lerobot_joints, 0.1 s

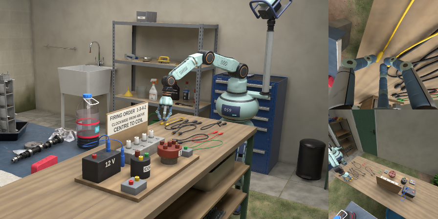R joints 23 62 55 13 47 -120, 666 -258 878, 24 4 -97, 2 100 5, 15, tips 0 -26 146, 8 5 147, -9 5 147. Torso joints 311. Base. Camera 2637 839 1491, -85 -47 -24, -49 87 3
{"j1.pos": 23.4, "j2.pos": 62.2, "j3.pos": 54.7, "j4.pos": 13.3, "j5.pos": 47.3, "j6.pos": -119.6, "grip.pos": 10, "thumb_x.pos": 0.0, "thumb_y.pos": -26.2, "thumb_z.pos": 145.7, "index_x.pos": 8.4, "index_y.pos": 5.1, "index_z.pos": 146.5, "middle_x.pos": -8.7, "middle_y.pos": 5.1, "middle_z.pos": 146.7, "t1.pos": 310.7, "forward.pos": 0.0, "left.pos": 0.0, "turn_left.pos": 0.0}

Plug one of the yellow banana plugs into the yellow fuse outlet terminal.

{"j1.pos": 23.0, "j2.pos": 64.5, "j3.pos": 52.6, "j4.pos": 13.1, "j5.pos": 46.8, "j6.pos": -119.3, "grip.pos": 10, "thumb_x.pos": 0.0, "thumb_y.pos": -26.4, "thumb_z.pos": 145.8, "index_x.pos": 8.1, "index_y.pos": 5.0, "index_z.pos": 146.4, "middle_x.pos": -8.7, "middle_y.pos": 5.2, "middle_z.pos": 146.6, "t1.pos": 310.7, "forward.pos": 0.0, "left.pos": 0.0, "turn_left.pos": 0.0}
